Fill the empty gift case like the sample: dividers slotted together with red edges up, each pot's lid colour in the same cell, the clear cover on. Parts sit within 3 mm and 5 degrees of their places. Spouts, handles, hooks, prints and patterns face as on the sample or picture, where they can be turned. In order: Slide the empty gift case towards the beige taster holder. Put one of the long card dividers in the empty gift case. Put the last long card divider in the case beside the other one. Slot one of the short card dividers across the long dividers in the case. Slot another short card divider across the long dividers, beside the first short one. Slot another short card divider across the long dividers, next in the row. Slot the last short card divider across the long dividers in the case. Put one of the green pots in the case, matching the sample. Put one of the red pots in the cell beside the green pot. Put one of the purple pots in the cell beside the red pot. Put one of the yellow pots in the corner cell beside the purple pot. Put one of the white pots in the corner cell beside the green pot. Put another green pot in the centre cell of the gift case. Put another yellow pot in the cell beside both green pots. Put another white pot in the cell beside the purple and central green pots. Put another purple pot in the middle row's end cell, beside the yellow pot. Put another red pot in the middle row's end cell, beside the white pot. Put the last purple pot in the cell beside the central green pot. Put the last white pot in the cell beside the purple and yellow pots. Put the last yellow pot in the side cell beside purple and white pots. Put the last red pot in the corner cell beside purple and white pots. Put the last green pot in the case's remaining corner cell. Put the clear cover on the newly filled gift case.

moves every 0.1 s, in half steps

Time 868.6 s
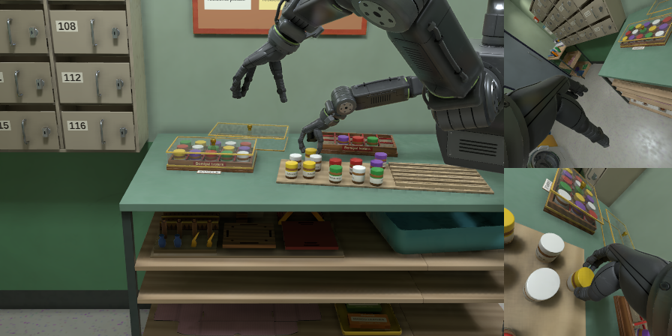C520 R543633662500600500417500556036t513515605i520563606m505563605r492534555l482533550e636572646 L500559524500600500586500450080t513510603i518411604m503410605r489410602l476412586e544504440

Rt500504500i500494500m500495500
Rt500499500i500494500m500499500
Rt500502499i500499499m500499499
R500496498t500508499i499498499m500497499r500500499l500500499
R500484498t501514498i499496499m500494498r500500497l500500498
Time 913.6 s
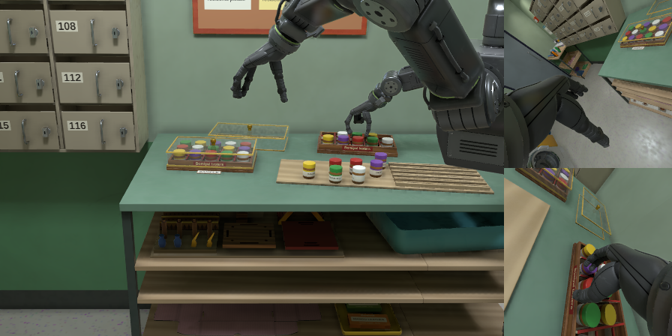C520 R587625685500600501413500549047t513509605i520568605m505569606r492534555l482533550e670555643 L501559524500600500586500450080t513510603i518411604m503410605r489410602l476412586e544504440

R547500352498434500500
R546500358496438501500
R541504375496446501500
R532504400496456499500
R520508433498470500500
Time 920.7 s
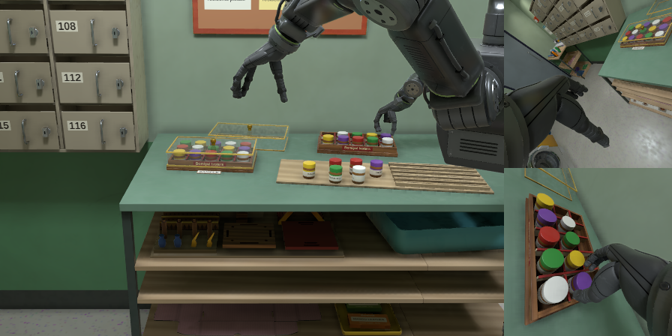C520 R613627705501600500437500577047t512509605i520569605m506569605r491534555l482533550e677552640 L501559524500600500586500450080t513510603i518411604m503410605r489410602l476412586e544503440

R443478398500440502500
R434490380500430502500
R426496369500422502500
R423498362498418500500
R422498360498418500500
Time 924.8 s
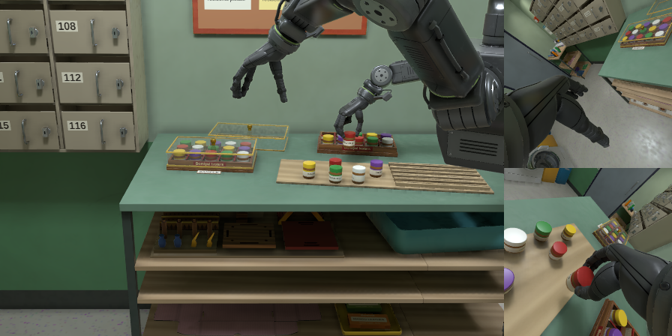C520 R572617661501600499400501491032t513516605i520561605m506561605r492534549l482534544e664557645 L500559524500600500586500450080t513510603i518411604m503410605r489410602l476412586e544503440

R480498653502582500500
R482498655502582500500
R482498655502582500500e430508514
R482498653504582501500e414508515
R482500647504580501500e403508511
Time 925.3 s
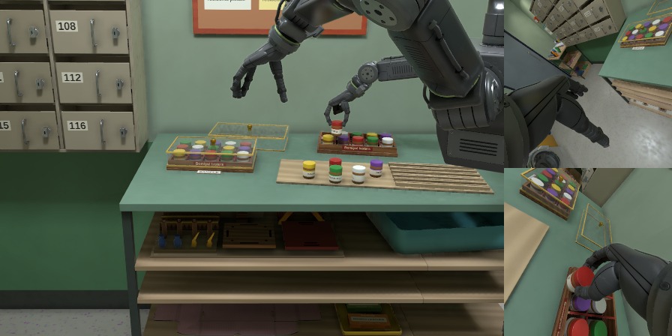C520 R567617694500600498413501549032t513516605i520561605m506561605r492535548l482535543e651559648 L500559524500600500586500450080t513510603i518411604m503410605r489410602l476412586e544503440

R485504627504570499500
R487506603504556499500
R492510568504536499500
R496510536504520501500
hold
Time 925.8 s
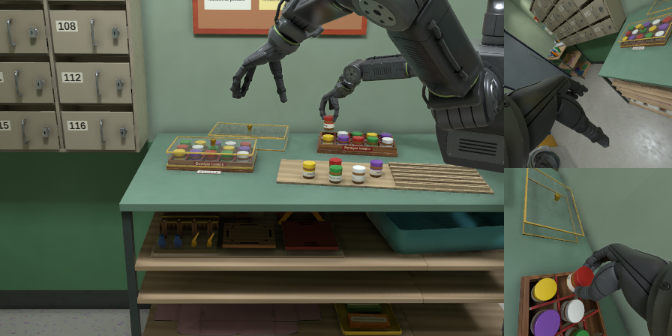C520 R564619715500600499437501578032t513516605i520561605m506561605r492535548l482535543e634561648 L500559524500600500586500450080t513510603i518411604m503410605r489410602l476412586e544503440

R502502502
hold
hold
hold
R501506496
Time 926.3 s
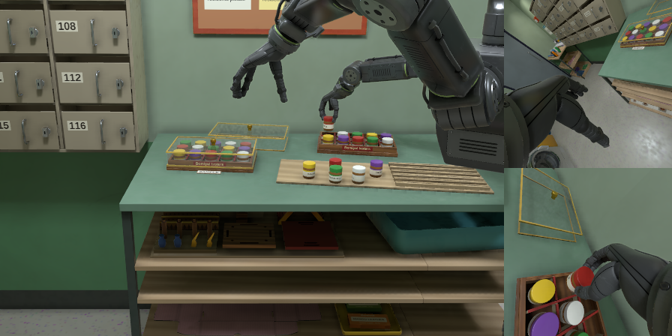C520 R564620716500600500438500579032t513516605i520561605m506561605r492535548l482535543e633562648 L500559524500600500586500450080t513510603i518411604m503410605r489410602l476412586e544503440

R501516494502500498500
R501534494
R501546494
R501552496500500500500
R503552496
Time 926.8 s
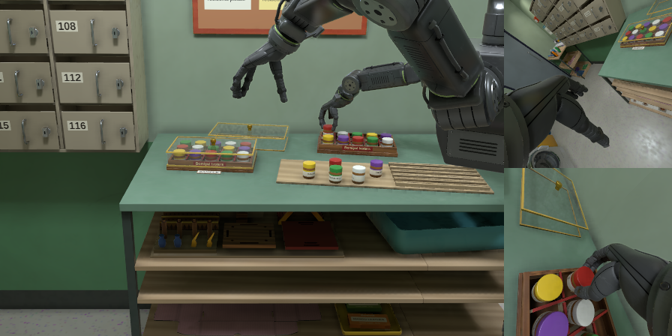C520 R564629715500600500438500579032t513516605i520561605m506561605r492535548l482535543e632565647 L500559524500600500586500450080t513510603i518411604m503410605r489410602l476412586e544503440

R501538496
R503522496t500510498i500495499m500495499r500501499l500500499
R502508498t500503500i500498500m500498500r500501500l500500499
Rt500499500i500501500m500501500r500499500l500500501
Rt500499500i500502500m500501500r500499500l500500501
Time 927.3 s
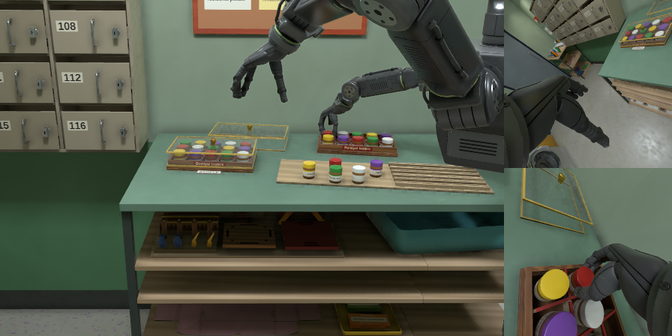C520 R564633715500600500438500579035t512514605i520562606m506562606r492535548l481535543e630568646 L500559524500600500586500450080t513510603i518411604m503410605r489410602l476412586e544503440

Rt500498500i500502500m500502500
Rt500498500i500503500m500503500
Rt500495500i500506500m500506500r500500501l500500501
Ri500506500m500506500r500500503l501499502
Rt500497500r500499503
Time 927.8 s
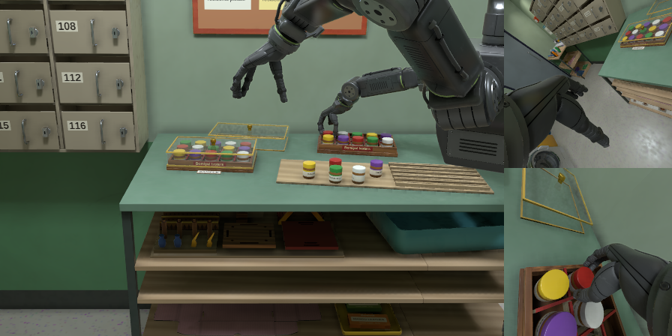C520 R564633715500600500438500579046t512510605i520568606m506568606r492534549l482534545e630568646 L500559524500600500586500450080t513510603i518411604m503410605r489410602l476412586e544503440

Rr500499505l501498503
R501494496r500500504
R501482496r500500503l501499502
R504470491500498500500m499500500r500501503l500500501
R510458469500490500500r500500502l500500502
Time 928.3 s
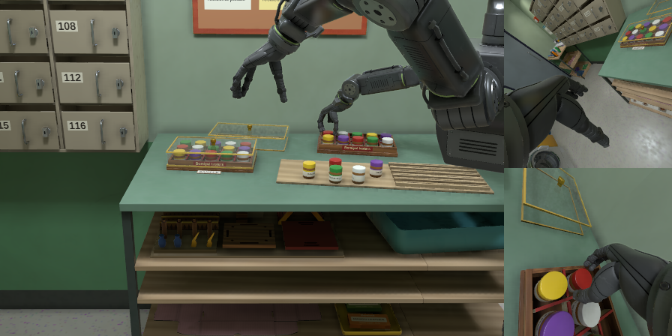C520 R564630715500600500438500578047t512509605i520569606m505569606r492534554l482532548e631567647 L500559524500600500586500450080t513510603i518411604m503410605r489410602l476412586e544503440

R519456442500480500500
R529464408500468500500
R537476383498458500500l500500501
R546488360498450500500
R548494348498444502500
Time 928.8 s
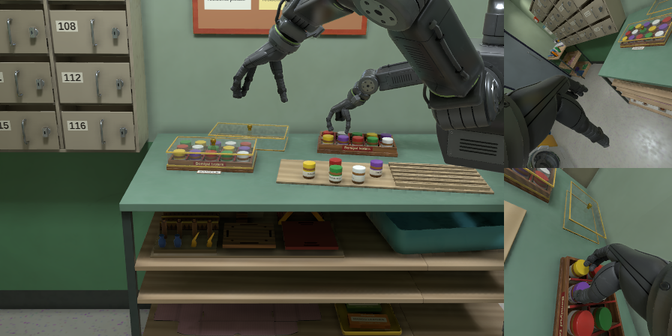C520 R571625693501600501419500559047t512509605i520569606m505569606r492534555l482532550e652561648 L501559524500600500586500450080t513510603i518411604m503410605r489410602l476412586e544503440

R549498340498442502500
R550498338496440499500
R550500338496440499500
R550500338496440499500
R549500340498442500500
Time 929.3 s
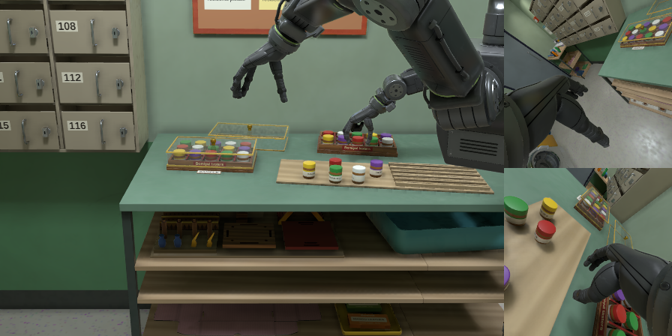C520 R582625660500600501402500519047t512509605i520569606m505569606r492534555l482532550e672555642 L500559524500600500586500450080t513510603i518411604m503410605r489410602l476412586e544503440

R546500346498444500500
R541502363498450500500
R534506388496460499500e527494485
R524508425496472499500
R514508456496484499500
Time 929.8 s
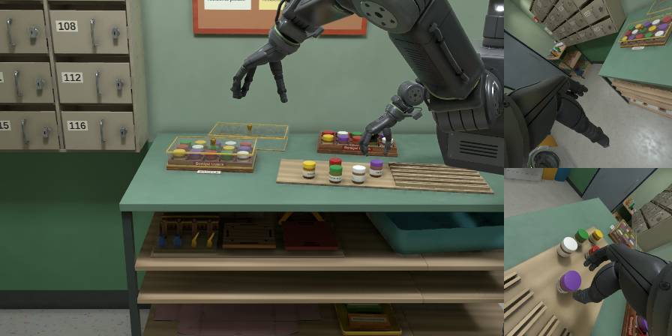C520 R590626635500600500401500488047t512509605i520569606m505569606r492534555l482532550e680551638 L501559524500600500586500450080t513510603i518411604m503410605r489410602l476412586e544504440

R506504479498492500500
hold
hold
hold
hold
R502508500
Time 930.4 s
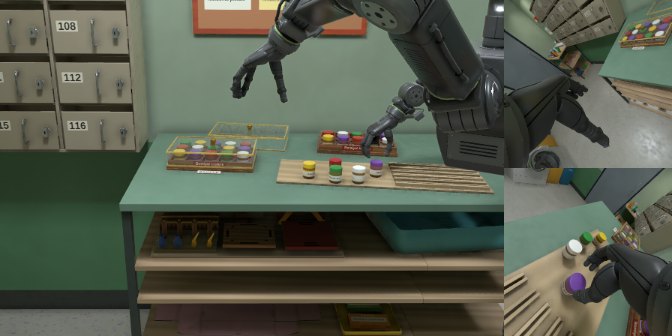C520 R590626634500600500401500486047t512509605i520569606m505569606r492534555l482532550e680551638 L500559524500600500586500450080t513510603i518411604m503410605r489410602l476412586e544504440

R502520500
R502532500
R502536500t500502500i500497500m500497500
R502530498t500505500i500495500m500495500
R500520498m500495500
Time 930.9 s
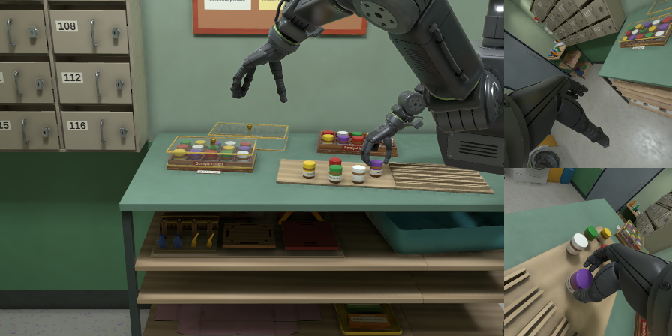C520 R590633634500600500401500486041t512512605i520566606m505566606r492534555l482532550e678553639 L500559524500600500586500450080t513510603i518411604m503410605r489410602l476412586e544504440

R502510498t500505500i500495500m500494500
Rt500504500i500494500m500494500
Rt500504500i500494500m500494500
Rt500499500i500494500m500499500
Rt500503499i500498499m500498499
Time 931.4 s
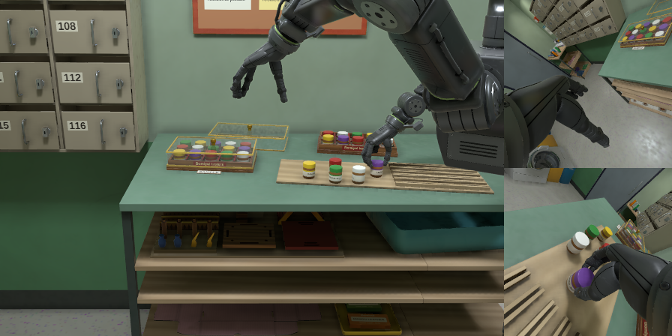C520 R590633634500600500401500486034t512513605i520559606m505561606r492534555l482532550e678553640 L500559524500600500586500450080t513510603i518411604m503410605r489410602l476412586e544504440

R500496498t501509498i499497499m500496498r500500499l500501499
R500486498t501512498r500500497l501500498
R500470498m500496499
R502450498i500496499m500495499l501500498
R502434502502502500500i500495499r500500498l501500498
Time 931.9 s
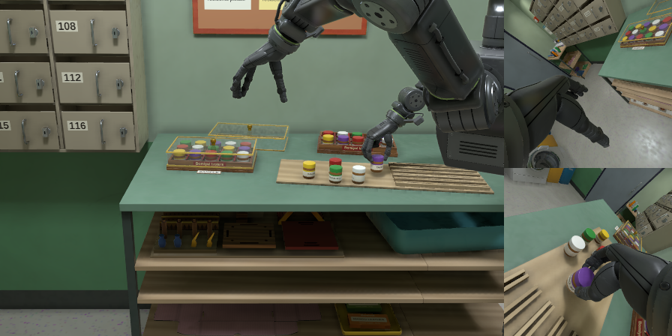C520 R590628634500600500401500486032t513515604i520560605m505560605r492533553l483533548e679552639 L500559524500600500586500450080t513510603i518411604m503410605r489410602l476412586e544504440

R501430518500508500500r500500498
R501438539500514500500t500511498i499495499m500494498r500500498l500500498
R502456569500526500500t501512498i499494499r500500498l500500498
R503472594500534500500t501513498m500493498r500500498
R505486621500546500500r500500498l500501498
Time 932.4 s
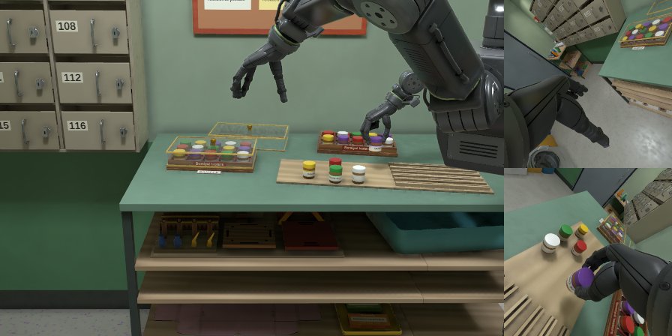C520 R590618647501600500400501502032t513515604i520560605m505560605r492533550l483533545e683549637 L500559524500600500586500450080t513510603i518411604m503410605r489410602l476412586e544504440

R505494639500552500500
R506498649502556500500r499501499
R507498654502558500500
R506498656502558500500
R506498656502558500500r500501499l500501499
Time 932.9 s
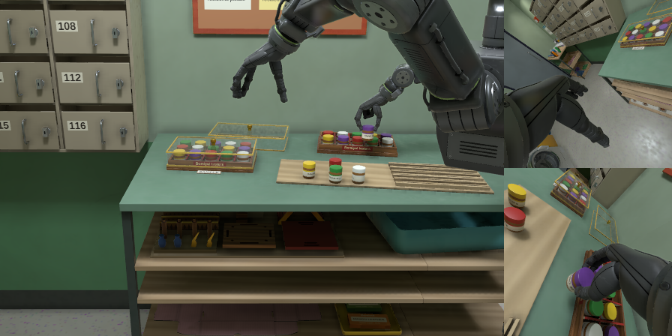C520 R591617680500600499410501543032t513516604i520560605m505560605r491534548l482534544e678552640 L500559524500600500586500450080t513510603i518411604m503410605r489410602l476412586e544504440

R504498655504558501500
R504498655504558501500
R505498651504558499500
R504500645502554498500e412532527
R506504625502548498500e408526526
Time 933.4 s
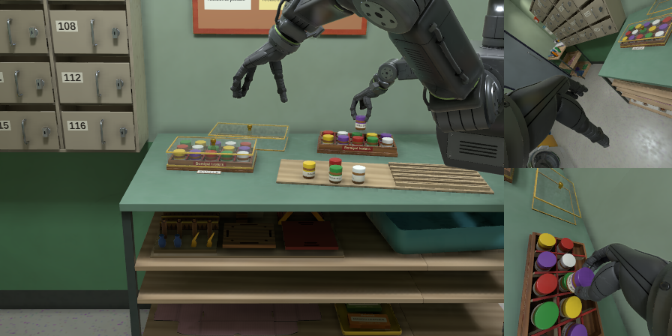C520 R591618713500600498435501576032t513516604i520560605m505560605r492535547l482535543e663559645 L500559524500600500586500450080t513510603i518411604m503410605r489410602l476412586e544504440

R504508600502538498500
R503510564504526499500
R502510533504514499500
hold
R502502502
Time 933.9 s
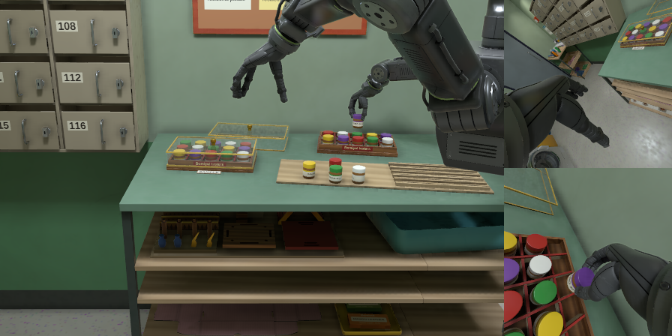C520 R592620724500600499447501585032t513516604i520560605m505560605r492535547l482535543e651562648 L501559524500600500586500450080t513510603i518411604m503410605r489410602l476412586e544504440

hold
hold
hold
R496506497502502500500
R495516495
R495532495
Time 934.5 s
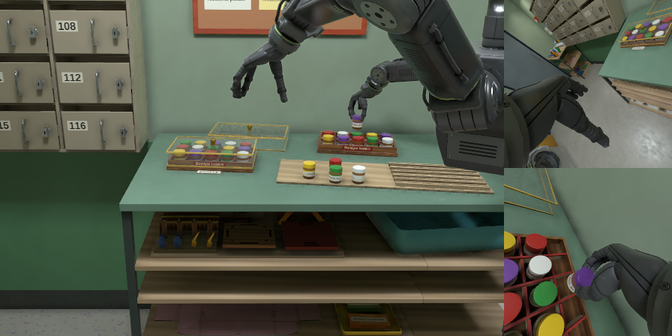C520 R591621724500600500447500585032t513516604i520560605m505560605r492535547l482535543e651562648 L501559524500600500586500450080t513510603i518411604m503410605r489410602l476412586e544504440

R499546496
R501552496
R501552496
R500538498t500511498m500494498r500501499
R500524498t500507499i499497499m500496499
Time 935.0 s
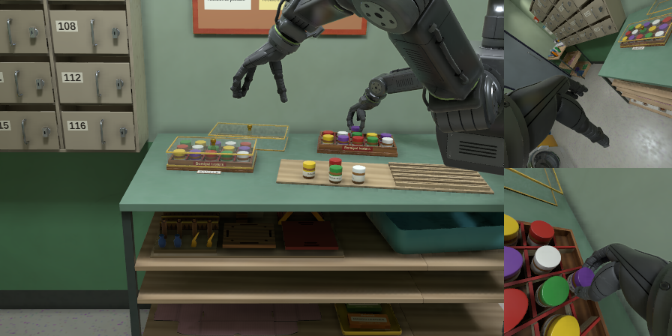C520 R591632724500600500447500585032t513516604i520560605m505560605r492535547l482535543e647567647 L500559524500600500586500450080t513510603i518411604m503410605r489410602l476412586e544504440

Rt500502500i500499500m500499500r500501500
R501502496t500499500i500501500m500501500r500499501
Rt500499500i500501500m500501500
Rt500499500i500502500m500502500
Rt500498500i500503500m500502500
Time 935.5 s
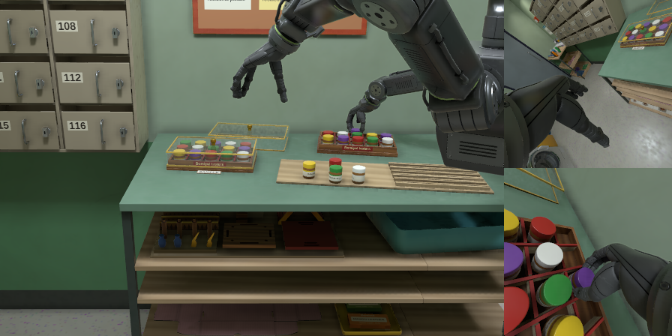C520 R591633724500600500447500585036t513514605i520561605m505562606r492534548l482535543e647567647 L501559524500600500586500450080t513510603i518411604m503410605r489410602l476412586e544504440

Rt500495500i500507500m500507500r500500501l500500501
Rt500495500i500507500r500499503l501498502
Rt500497500l500499504
Rr500500506l500499503
R500494498r500500504
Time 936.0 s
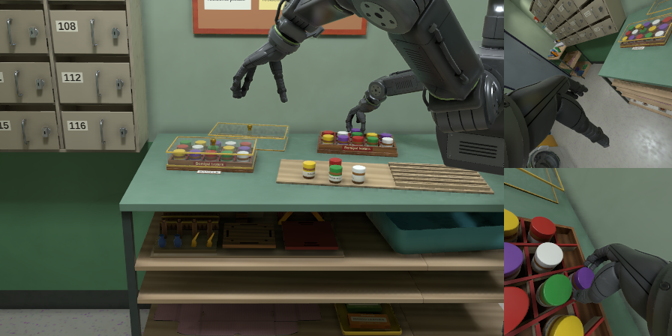C520 R591633724500600500447500585047t512509605i520569605m505569606r492533551l482533546e647567647 L500559524500600500586500450080t513510603i518411604m503410605r489410602l476412586e544504440

R501484496t500501500l500500503
R499472492500498500500r500500502
R497460471500490500500
R493454448500480500500l500500501
R489462417500468502500l501499501
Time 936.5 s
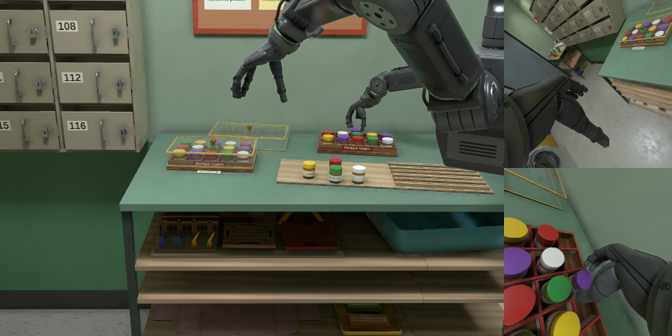C520 R590628720500600501443500582047t512510605i520569605m505569606r492534555l482533549e652564647 L500559524500600500586500450080t513510603i518411604m503410605r489410602l476412586e544504440

R483474393500458502500
R479488370498450500500
R475494355498444500500
R473498347498440500500
R474498343498438502500
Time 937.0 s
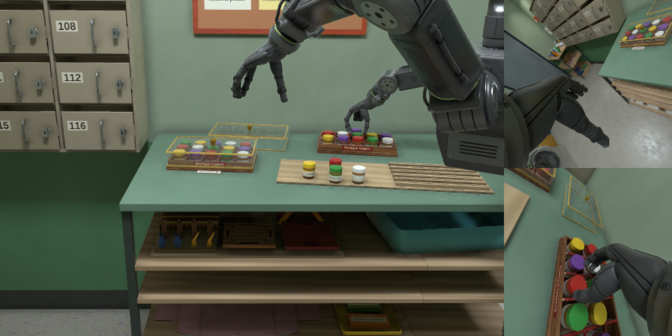C520 R586625694500600501418499557047t512510605i520569605m505569606r492534555l483532550e666559644 L501559524500600500586500450080t513510603i518411604m503410605r489410602l476412586e544504440

R474498343498438502500
R476498341498440500500
R474498343498440500500
R474500343496438499500
R474500343496438499500
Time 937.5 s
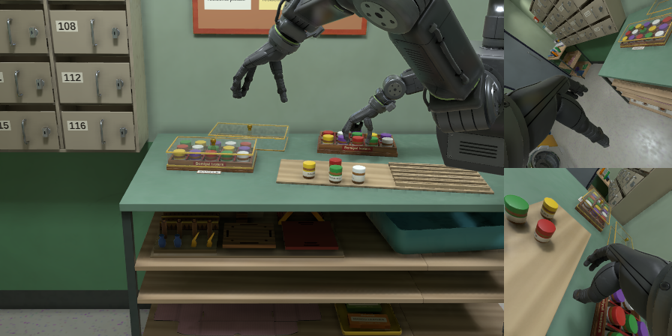C520 R580625661500600501401500516047t512510605i520569605m505569606r492534555l483532550e672556642 L500559524500600500586500450080t513510603i518411604m503410605r489410602l476412586e544504440

R476500343498438500500
R475500347498440500500
R476500353498442500500
R478502372498450500500e463518514
R482504395498458500500
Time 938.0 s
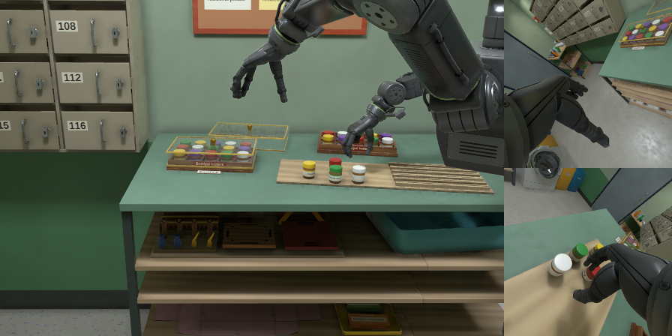C520 R575625629500600500404500473047t512510605i520569605m505569606r492534555l483532550e667559644 L500559524500600500586500450080t513510603i518411604m503410605r489410602l476412586e544504440

R488506429498472500500
R495506459498484500500
R499504482
hold
hold
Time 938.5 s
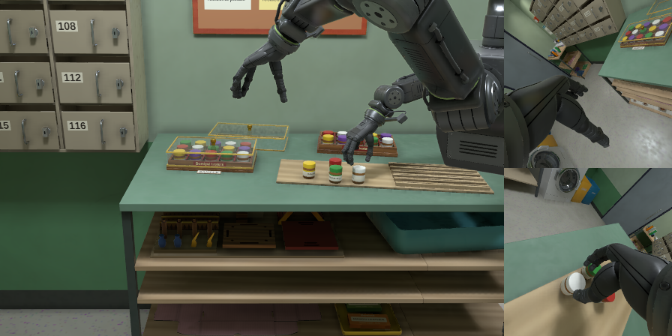C520 R574626620501600500408500461047t512510605i520569605m505569606r492534555l483532550e664561645 L500559524500600500586500450080t513510603i518411604m503410605r489410602l476412586e544504440

hold
R502508498502500502500
R505518497
R505530497
R502534498t500503500i500497500m500497500
R502530498t500505500i500495500m500494500
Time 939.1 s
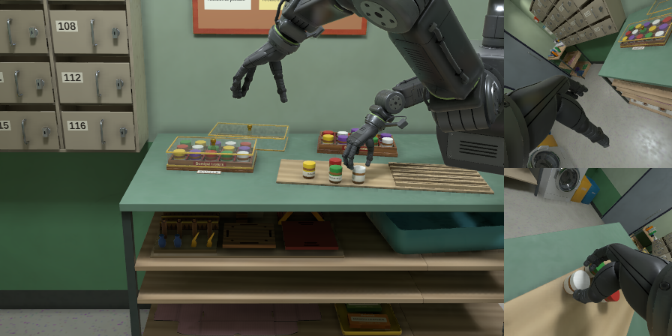C520 R574631620500600500408500461046t512510605i520569605m505568606r492534555l483532550e663562645 L500559524500600500586500450080t513510603i518411604m503410605r489410602l476412586e544504440

R502520498
R502510498t500505500i500495500m500494500
Rt500504500i500495500m500494500
Rt500504500i500494500m500494500
Rt500499500i500494500m500499499
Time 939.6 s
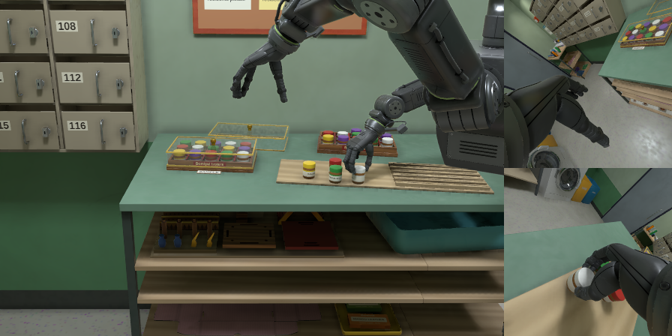C520 R574633620500600500408500461034t513515605i520561606m505561606r492534555l483532550e663563645 L500559524500600500586500450080t513510603i518411604m503410605r489410602l476412586e544504440

Ri500494500
R500500500t500505499i499499499m500496498
Rt501512498i499498499m500494499r500500498l500501499
R500492500t501509499i499499500m500496500l500500498
R502478498t501509499i500497500m500496500r500500497
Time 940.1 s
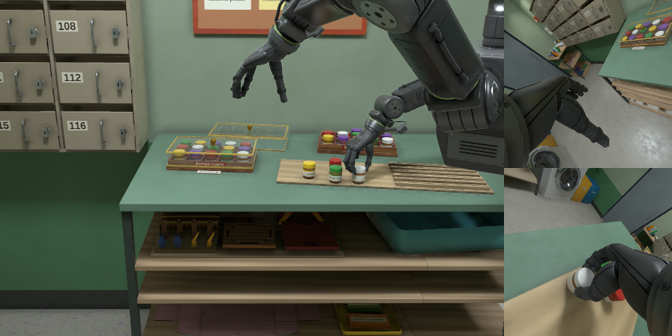C520 R574633620500600500408500461032t513515604i520559605m505560606r492534554l482533549e662563645 L500559524500600500586500450080t513510603i518411604m503410605r489410602l476412586e544504440

R502458498t500510499i500496499m500494498l500500498
R502438498i499495499m500493498r500500498l501500498
R504428509500504500500r500500498
R509432528500512500500t501512498i499495499m500493498r500500498l500500498
R518448556500522500500t501514498r500500498l500500498
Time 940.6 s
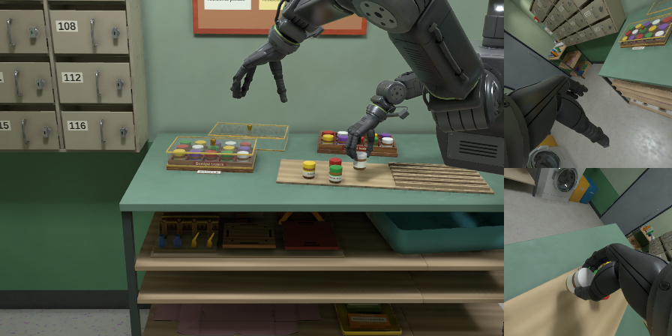C520 R575621622500600500407500463032t513515605i520559606m505560606r492533551l483533546e666559644 L500559524500600500586500450080t513510603i518411604m503410605r489410602l476412586e544504440

R528468582500534500500t501515497i499494498m500492497r500500498
R535482610500544500500r500500498l500501498
R542492629500552500500
R545496644500558500500
R546498649500560500500t500514497r499501499l500501499
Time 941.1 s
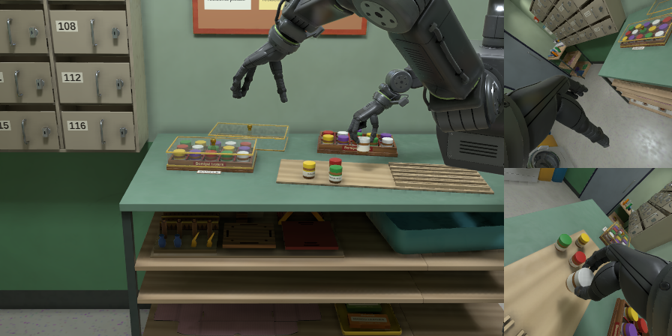C520 R581617646500600500400500495031t513515605i520559605m505560605r492533549l482534544e675553641 L500559524500600500586500450080t513510603i518411604m503410605r489410602l476412586e544504440

R548498651502562500500
R548498651502562500500
R548498651502562500500
R548498651502562498500i500495499r500501499l500501500
R550500651502560498500
